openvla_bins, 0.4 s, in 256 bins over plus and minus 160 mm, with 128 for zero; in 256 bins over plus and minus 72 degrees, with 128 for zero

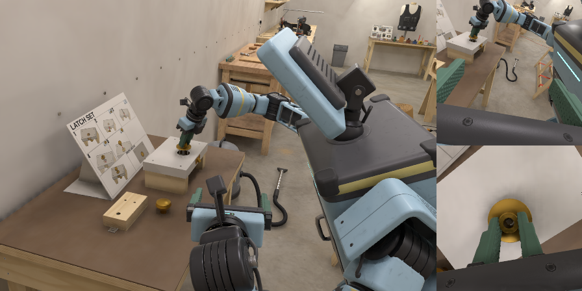R -130 -12 1375, -34 74 57, 62 -28 73, 23. L 24 97 659, 9 -30 95, 99 8 -7, 110. Camera 724, 7 -91 -41

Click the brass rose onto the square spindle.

127 135 131 128 128 128 0 128 128 128 128 128 128 255
